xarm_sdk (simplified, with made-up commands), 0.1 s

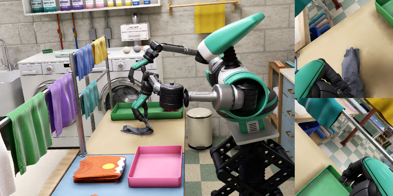R 527 -319 209, 8 2 -100, 98 18 8, 31, tips 15 24 124, 21 70 125, 4 70 126, -13 70 122, -28 72 110. L 493 -79 74, -27 -2 -96, -96 -8 27, 0, tips 12 -38 125, 19 -50 125, 5 -50 126, -13 -47 122, -28 -49 109. Base. Camera 369 1550 675, 6 -96 -29, -100 -4 -8
right.set_servo_cartesian([527.3, -318.5, 208.9, 175.4, -0.4, 100.5])
right.set_gripper_position(272)
right.move_thumb(14.9, 24.0, 124.4)
right.move_index(20.9, 69.5, 125.2)
right.move_middle(4.1, 69.8, 125.6)
right.move_ring(-12.7, 70.3, 121.9)
right.move_little(-27.8, 72.1, 109.6)
left.set_servo_cartesian([492.5, -78.6, 74.5, 164.6, 0.2, -85.3])
left.set_gripper_position(0)
left.move_thumb(12.1, -38.0, 125.2)
left.move_index(19.3, -50.4, 125.4)
left.move_middle(4.7, -49.9, 125.9)
left.move_ring(-12.7, -47.0, 121.8)
left.move_little(-27.8, -48.8, 109.3)
base.move(0.0, 0.0, 0.0)

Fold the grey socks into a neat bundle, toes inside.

right.set_servo_cartesian([527.1, -318.6, 208.9, 175.4, -0.4, 100.5])
right.move_index(20.7, 70.2, 125.7)
right.move_middle(4.0, 70.2, 124.9)
right.move_ring(-12.7, 70.4, 121.9)
right.move_little(-28.2, 71.4, 109.1)
left.set_servo_cartesian([505.6, -77.3, 64.3, 162.5, 0.0, -87.3])
left.set_gripper_position(2)
left.move_thumb(18.0, -64.1, 114.5)
left.move_index(19.4, -36.0, 120.2)
left.move_middle(5.0, -42.6, 122.3)
left.move_ring(-12.7, -47.5, 121.7)
left.move_little(-27.6, -49.4, 109.3)
base.move(0.0, -0.1, 0.0)
